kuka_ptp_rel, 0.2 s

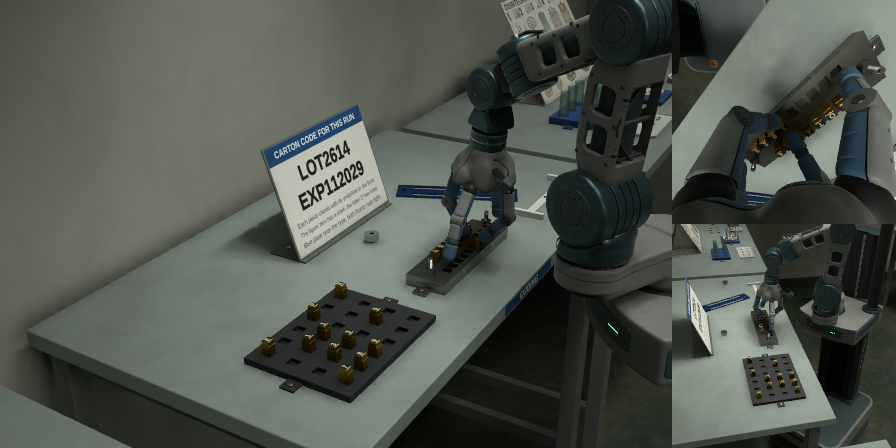R joints -25 88 -15 141 -3 49 -21, 333 -144 953, 7 -7 -100, 77 -63 10, 17, tips 0 -17 156, 97 0 155, 0 18 157, -98 0 156. Torso joints 578. Base. Camera 706 1186 1604, -9 -90 -42, -99 11 -3

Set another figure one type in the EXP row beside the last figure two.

PTP_REL {A1 -1.83, A2 -2.53, A3 -1.38, A4 -3.48, A5 0.29, A6 4.97, A7 4.29}
GRIP(18.9)
SET_thumb({thumb_x 0.0, thumb_y -1.5, thumb_z 1.3})
SET_index({index_x 12.7, index_y 0.0, index_z -7.1})
SET_middle({middle_x 0.0, middle_y 1.2, middle_z 0.5})
SET_ring({ring_x -14.7, ring_y 0.0, ring_z -9.6})
